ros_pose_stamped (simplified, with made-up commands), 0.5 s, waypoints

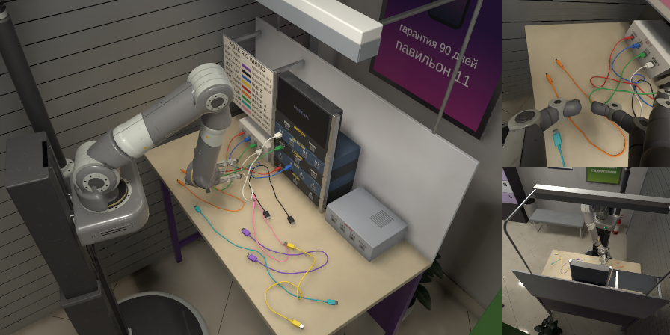R 414 239 113, 20 67 -72, 98 -15 14, 14, tips 0 -20 158, 30 122 159, 0 18 160, -30 122 160. Camera 146 -994 1338, 25 68 -69, 94 -35 0
pose: {position: {x: 0.4139, y: 0.2388, z: 0.1134}, orientation: {x: -0.688, y: -0.621, z: -0.323, w: 0.193}}
gripper: {position: 0.0144}
thumb: {thumb_x: 0.0000, thumb_y: -0.0202, thumb_z: 0.1583}
index: {index_x: 0.0303, index_y: 0.1219, index_z: 0.1595}
middle: {middle_x: 0.0000, middle_y: 0.0175, middle_z: 0.1601}
ring: {ring_x: -0.0303, ring_y: 0.1216, ring_z: 0.1598}

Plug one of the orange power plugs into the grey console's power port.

pose: {position: {x: 0.3488, y: 0.3188, z: 0.0804}, orientation: {x: -0.544, y: -0.744, z: -0.284, w: 0.266}}
gripper: {position: 0.0143}
thumb: {thumb_x: 0.0000, thumb_y: -0.0203, thumb_z: 0.1584}
index: {index_x: 0.0303, index_y: 0.1252, index_z: 0.1562}
middle: {middle_x: 0.0000, middle_y: 0.0170, middle_z: 0.1594}
ring: {ring_x: -0.0303, ring_y: 0.1258, ring_z: 0.1556}
